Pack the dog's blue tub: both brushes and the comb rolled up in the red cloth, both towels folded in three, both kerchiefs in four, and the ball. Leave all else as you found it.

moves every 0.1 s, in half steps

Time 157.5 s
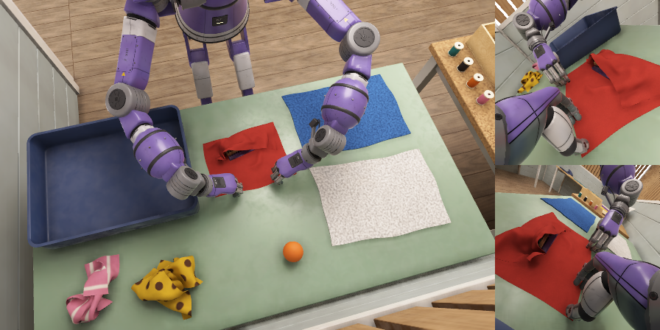C569 R485756330500600500597500525036t515521625i521572626m504572626r487573622e420702379 L536756344500600500594500533036t515478625i521428625m504428625r487427622e584686414

R503510501t500506500i500494500m500494500r500495500 L496506498t500495500m500504500r500505500
R506510501t500507500i500494500m500494500r500495500 L496506498t500495500i500505500m500505500r500505500
R504510502i500494500m500494500r500495500 L496506498t500495500i500505500m500504500r500505500
R504510502t500507500i500494500m500494500r500495500 L494506499t500495500i500505500m500505500r500505500
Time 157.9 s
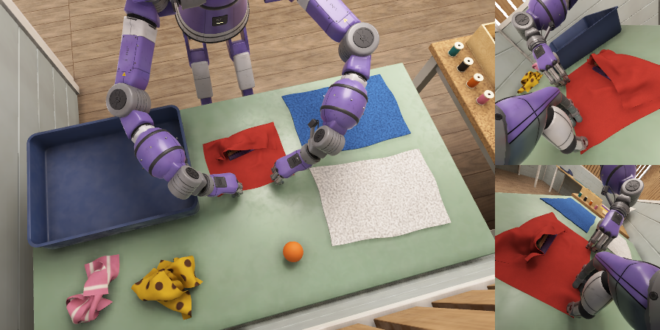C569 R486756330500600500597500525026t515525625i521565626m504566626r488566622e420702379 L535756344500600500594500533026t515474625i521433626m504434625r487434622e584686414

R504510502t500508499i500494499m500494499r500495500 L494506499t500494500i500506500m500505500r500505500
R506510501t500508499i500494499m500494499r500495500 L496506498t500494500i500506500m500505500r500505500
R506510501t501508499i500495500m500494499r500495500e502498499 L496506498t500494499i500506499m500505500r500505500
R507510503m500495500r500495500 L495506496t500493499i500506499m500505500r500505500
